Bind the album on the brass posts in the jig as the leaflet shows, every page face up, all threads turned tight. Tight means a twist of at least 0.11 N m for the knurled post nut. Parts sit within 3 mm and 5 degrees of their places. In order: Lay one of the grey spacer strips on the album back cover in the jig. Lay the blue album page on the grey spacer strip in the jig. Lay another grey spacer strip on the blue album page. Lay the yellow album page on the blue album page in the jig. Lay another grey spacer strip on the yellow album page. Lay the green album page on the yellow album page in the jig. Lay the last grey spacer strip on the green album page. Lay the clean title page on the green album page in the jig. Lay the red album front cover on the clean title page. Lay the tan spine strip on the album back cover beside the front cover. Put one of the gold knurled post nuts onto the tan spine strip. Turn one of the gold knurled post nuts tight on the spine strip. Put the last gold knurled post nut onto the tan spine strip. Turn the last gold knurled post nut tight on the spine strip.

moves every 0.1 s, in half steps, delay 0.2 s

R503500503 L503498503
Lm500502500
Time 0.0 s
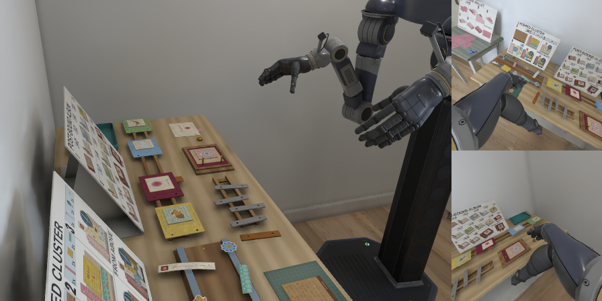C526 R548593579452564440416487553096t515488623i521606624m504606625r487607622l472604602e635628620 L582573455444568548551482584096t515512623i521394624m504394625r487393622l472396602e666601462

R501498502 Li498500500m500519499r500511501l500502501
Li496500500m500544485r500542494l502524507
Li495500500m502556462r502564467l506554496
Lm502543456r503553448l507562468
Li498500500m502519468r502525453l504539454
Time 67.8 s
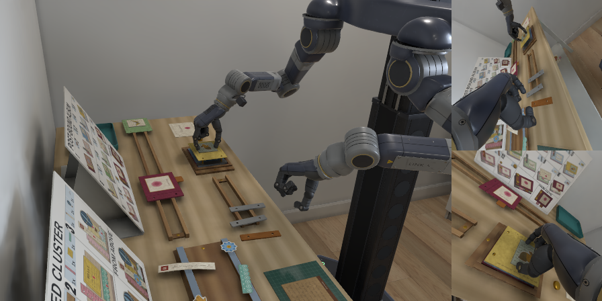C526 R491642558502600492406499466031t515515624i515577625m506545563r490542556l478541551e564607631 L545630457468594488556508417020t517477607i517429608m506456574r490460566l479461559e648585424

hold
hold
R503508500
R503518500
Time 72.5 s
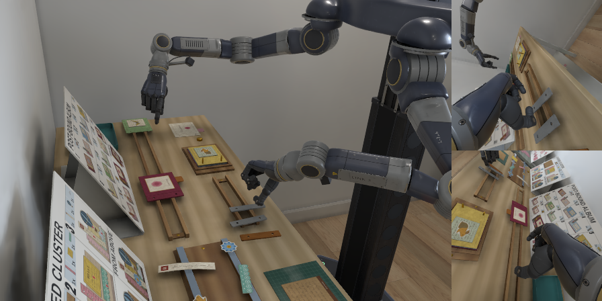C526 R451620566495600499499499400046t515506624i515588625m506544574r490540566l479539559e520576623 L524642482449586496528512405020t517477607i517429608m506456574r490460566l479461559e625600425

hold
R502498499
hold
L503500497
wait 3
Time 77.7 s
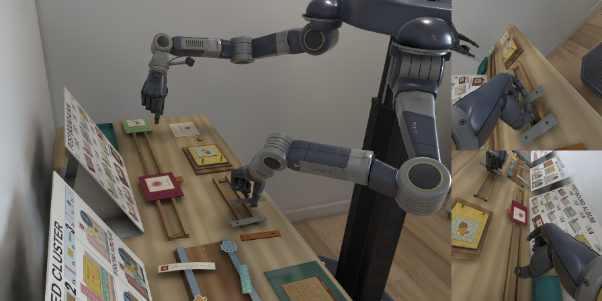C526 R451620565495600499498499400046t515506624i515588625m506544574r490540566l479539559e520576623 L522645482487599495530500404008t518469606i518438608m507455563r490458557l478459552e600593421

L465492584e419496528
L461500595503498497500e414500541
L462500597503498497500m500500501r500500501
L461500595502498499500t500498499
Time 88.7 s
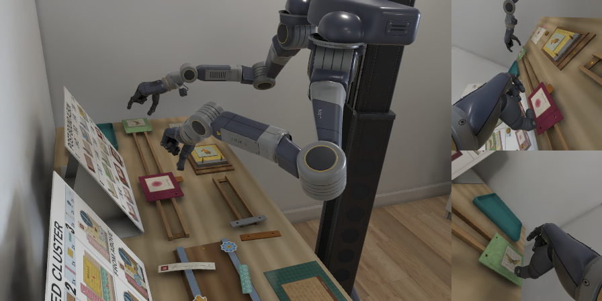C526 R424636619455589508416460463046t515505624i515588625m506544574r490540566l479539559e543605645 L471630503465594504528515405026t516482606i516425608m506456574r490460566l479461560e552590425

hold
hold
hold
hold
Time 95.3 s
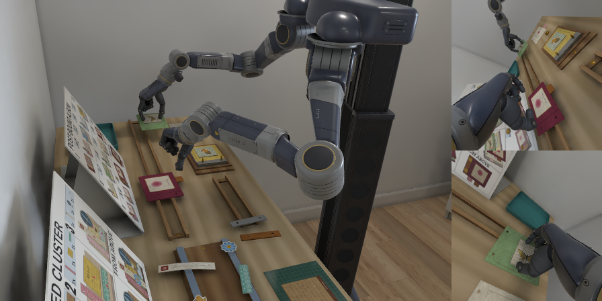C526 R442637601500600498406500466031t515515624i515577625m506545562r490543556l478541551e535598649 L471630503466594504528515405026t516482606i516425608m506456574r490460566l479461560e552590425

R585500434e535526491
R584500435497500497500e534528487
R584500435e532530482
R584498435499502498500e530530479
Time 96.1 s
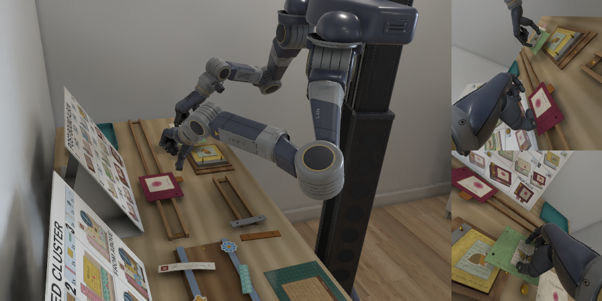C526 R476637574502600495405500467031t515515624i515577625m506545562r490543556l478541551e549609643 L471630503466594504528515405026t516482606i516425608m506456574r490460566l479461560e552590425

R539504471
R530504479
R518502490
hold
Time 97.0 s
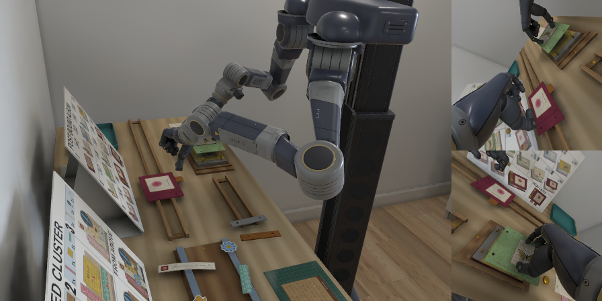C526 R489638564502600495405500467031t515515624i515577625m506545562r490543556l478541551e553613639 L471630503466594504528515405026t516482606i516425608m506456574r490460566l479461560e552590425

R512508471
R507512486
R503508495
R503502500498500501500
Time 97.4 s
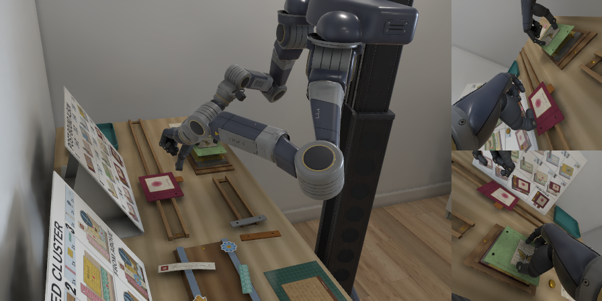C526 R491639559502600492406499466031t515515624i515577625m506545562r490543556l478541551e553614637 L471630503466594504528515405026t516482606i516425608m506456574r490460566l479461560e552590425

R503500500
hold
hold
hold
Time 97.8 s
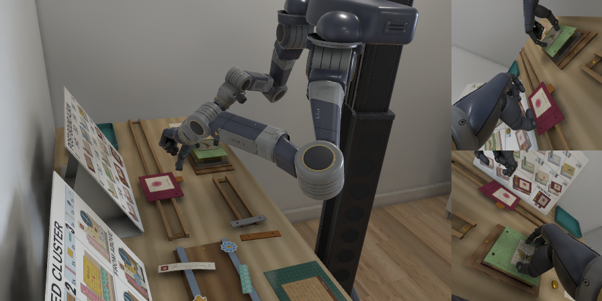C526 R491640559502600491406499466031t515515624i515577625m506545562r490543556l478541551e553614637 L471630503466594504528515405026t516482606i516425608m506456574r490460566l479461560e552590425

R501500502
R501502502
R501504502
R503504500
R503504500500502500500
R501504502
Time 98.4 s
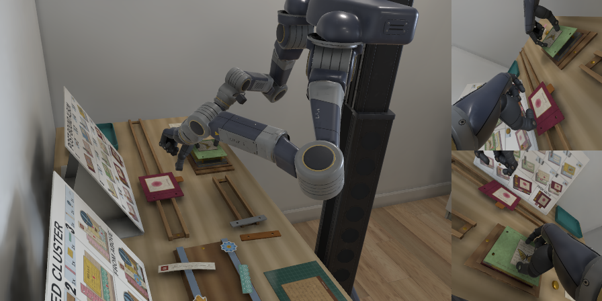C526 R491641559502600491406499466031t515515624i515577625m506545562r490543556l478541551e553614637 L471630503466594504528515405026t516482606i516425608m506456574r490460566l479461560e552590425

R501504502500500500500
R501506502
hold
R501502502
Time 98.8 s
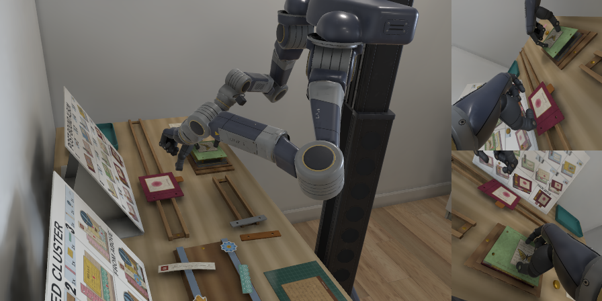C526 R491642559502600491406499467031t515515624i515577625m506545562r490543556l478541551e554614638 L471630503466594504528515405026t516482606i516425608m506456574r490460566l479461560e552590425

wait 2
R502500499
hold
R503502500
R503508500
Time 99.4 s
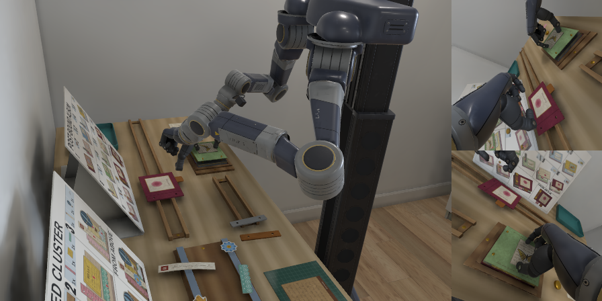C526 R491643558502600491406499467031t515515624i515577625m506545562r490543556l478541551e554614637 L471630503466594504528515405026t516482606i516425608m506456574r490460566l479461560e552590425

R503510500
R503508500
R503506500
hold
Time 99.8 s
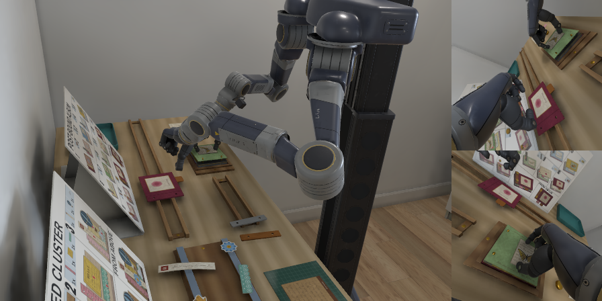C526 R491645558502600491406499467031t515515624i515577625m506545562r490543556l478541551e554614638 L471630503466594504528515405026t516482606i516425608m506456574r490460566l479461560e552590425

hold
hold
Rt500507500i500494500m500500501r500499501l500500501
Rt500501500i500499500m500499505r500498503l501498502
Rt500495500i500506500m500498508r500499505l501498505
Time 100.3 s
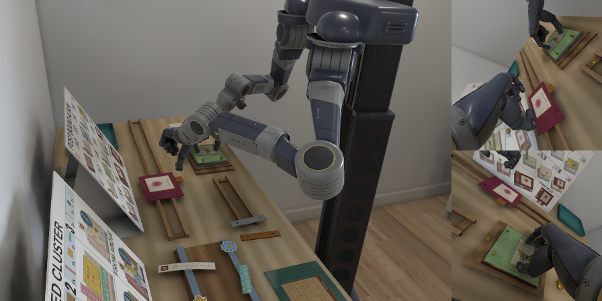C526 R491645558502600491406499467031t515515624i515577625m506545563r490543556l478541551e554614638 L471630503466594504528515405026t516482606i516425608m506456574r490460566l479461560e552590425

Rt500492500i500508500m500500506r500498506l501498507
Rt500492500i500509500m500500506l500499506
Rt500496500i500504500m500500505r500500502
Rr500500502
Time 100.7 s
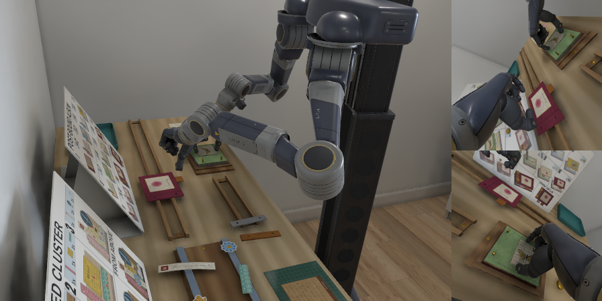C526 R491645558502600491406499467038t515510624i515584625m506544570r490541562l479539557e554614638 L471630503466594504528515405026t516482606i516425608m506456574r490460566l479461560e552590425

Rr500500502l500500501
Rr500499503
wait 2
R503482495500498503500 L502492506499502496500
R507466486500492506500 L504484510498504489500
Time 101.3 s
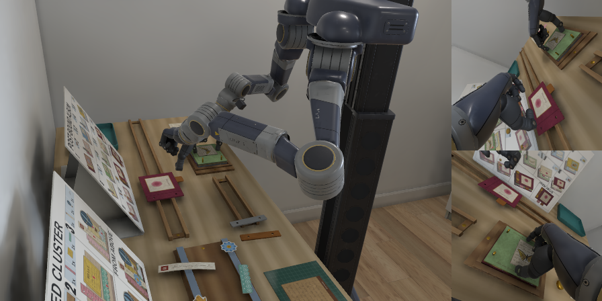C526 R491645558502600491406499467042t515508624i515586625m506543574r490540566l478539559e554614638 L471630503466594504528515405026t516482606i516425608m506456574r490460566l479461560e552590425

R513472470499484511500 L502476514497504479500
R519486454498476515500 L503472519496506474500
R524494445499470520500 L503470521496506474500
R527498442500468521500 L504470520496506474500
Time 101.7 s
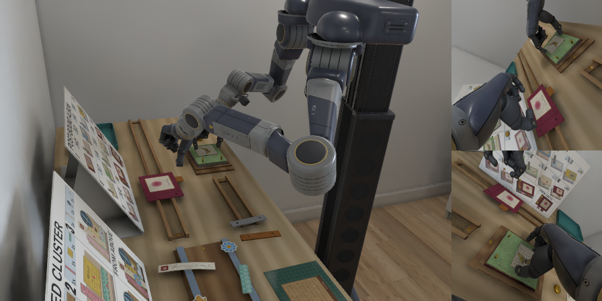C526 R493640553497599490409493459042t515508624i515586625m506543574r490540566l478539559e552614637 L471626505477597504527510404026t516482606i516425608m506456574r490460566l479461560e542584425

R527500439499468520500 L503476516496504480500
R525500438499468517500 L502484511498502489500
R526498435500466516500 L502492506500502494500
R526498432502464514500
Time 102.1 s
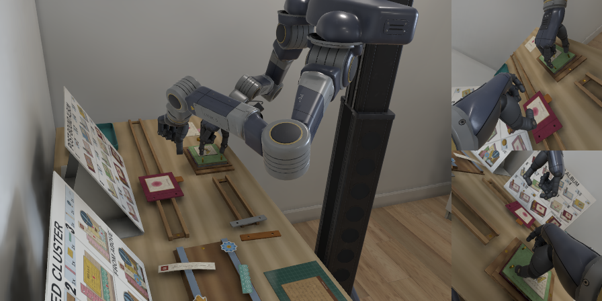C526 R497640542486598488421482441042t515508624i515586625m506543574r490540566l478539559e548614637 L472621509492600501525503403026t516482606i516425608m506456574r490460566l479461560e533579427

R526500432502464511500e473516463
R527500431504464510500
R526498432505464512500
R526498432505464512500
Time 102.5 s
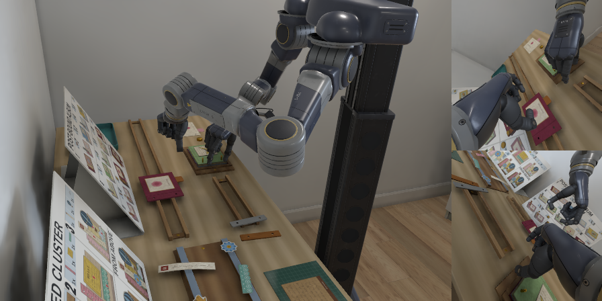C526 R503640525479597485445475420042t515508624i515586625m506543574r490540566l478539559e541617628 L472620509495600502524503403026t516482606i516425608m506456574r490460566l479461560e532579428

R526500432502464511500
R526500432501466513500
R526498432502466514500
R526498432500464516500
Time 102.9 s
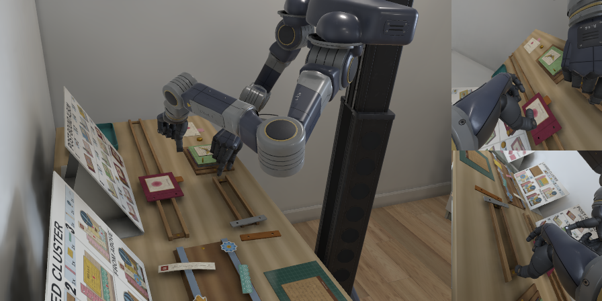C526 R508640510475595482471475408042t515508624i515586625m506543574r490540566l478539559e533619617 L472620509495600502524503403026t516482606i516425608m506456574r490460566l479461560e532578428

R524498434498464515500
R526498435495466512500 L501498502
R524500436492466512500
R523500438491464511500
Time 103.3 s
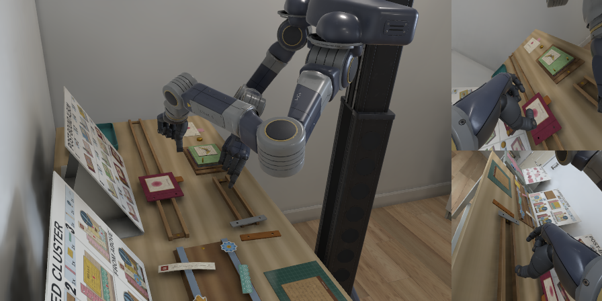C526 R513640497471593476496474403042t515508624i515586625m506543574r490540566l478539559e525617610 L472620509495600502524503403026t516482606i516425608m506456574r490460566l479461560e532578428

R523500438489464509500
R521500439489468509500
R519506446491474508500
R517510453492478507500
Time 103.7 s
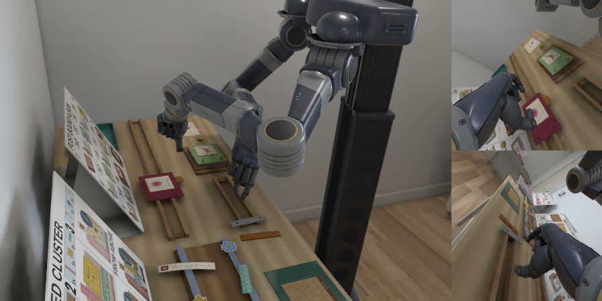C526 R519640480472588462526469409042t515508624i515586625m506543574r490540566l478539559e511608598 L472620509495600502524503403026t516482606i516425608m506456574r490460566l479461560e532578428

R515510460493484504500e471468461
R512510468494490502500
R507506483
R503502497498498501500
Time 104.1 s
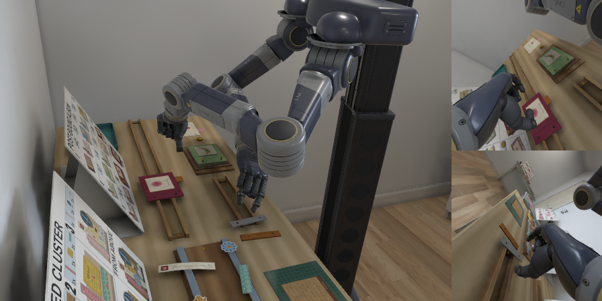C526 R522642470474585455540467415042t515508624i515586625m506543574r490540566l478539559e506603591 L472620509495600502524503403026t516482606i516425608m506456574r490460566l479461560e532578428

hold
hold
hold
hold
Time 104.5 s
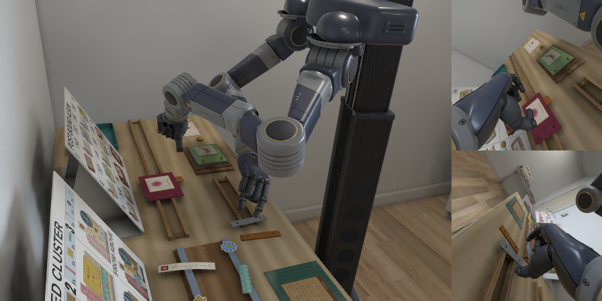C526 R523643468475584453542466416042t515508624i515586625m506543574r490540566l478539559e505602589 L472620509495600502524503403026t516482606i516425608m506456574r490460566l479461560e532578428

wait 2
L503498503
R503498503 L504498505
hold
R503500503
hold
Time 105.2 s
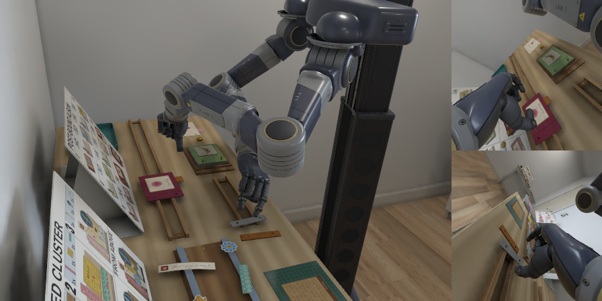C526 R523643468475584453542466416042t515508624i515586625m506543574r490540566l478539559e505602589 L472620509495600502524503403026t516482606i516425608m506456574r490460566l479461560e532578428

hold
Rt500498500i500503500
Rt500492501i500509501
Rt500485500i500516499
Rt500484499i500513499
Rt500488498i500510498
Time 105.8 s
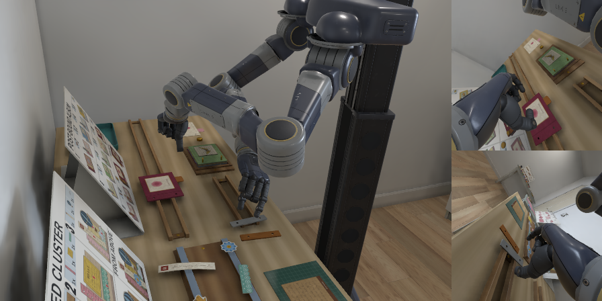C526 R523643468475584453542466416050t515503625i515593626m506543574r490540566l478539559e505603589 L473620509495600502524503403026t516482606i516425608m506456574r490460566l479461560e532578428

hold
hold
hold
hold
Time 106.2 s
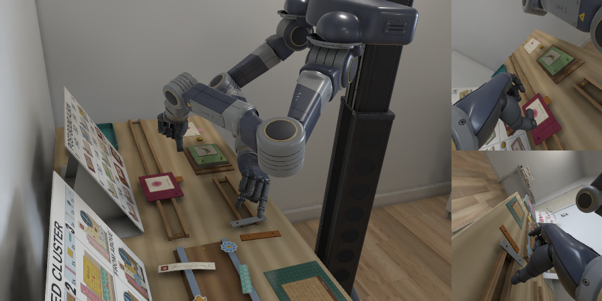C526 R523643468475584453542466416071t515488623i515605624m506543574r490540566l478539559e505602589 L473620509495600502524503403026t516482606i516425608m506456574r490460566l479461560e532578428

hold
R501500502503500497500t500508501i500497501
R501500502506500498500t500515501i500489501
R502502499507500499500t500516498i500489501
R502502499509500498500t500513493i500488498
R502502499509500498500t500512486i500488489
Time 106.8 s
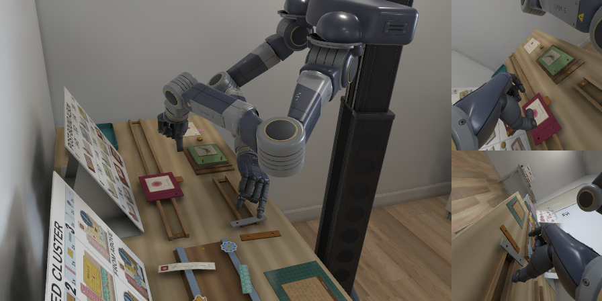C526 R523643468476586455542467415062t515495624i515601625m506543574r490540566l478539559e504601588 L473620509495600502524503403026t516482606i516425608m506456574r490460566l479461560e532578428

R500502500507500499500t501510485i501486483
R503502500506500498500t501512489i501489485
R503502500507500496500t500505494i501490492
R503502500509500498500i500496498
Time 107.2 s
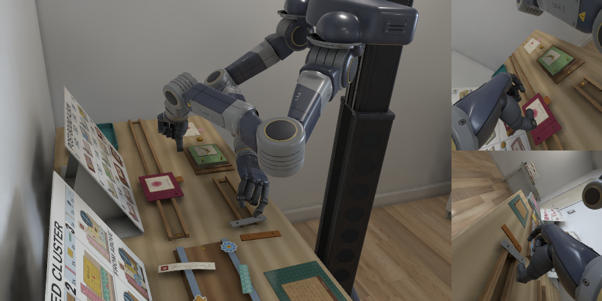C526 R523644467477589460541472413035t516513612i515582616m506543574r490540566l478539559e502598585 L473620509495600502524503403026t516482606i516425608m506456574r490460566l479461560e532578428

R500502500507500499500t501504499i501495499
R500502500507500499500t500503499i500499499m500500499
R503502500507500496500t500502500i500498500m500501500
R503502500507500496500t500499500i500499500m500501500
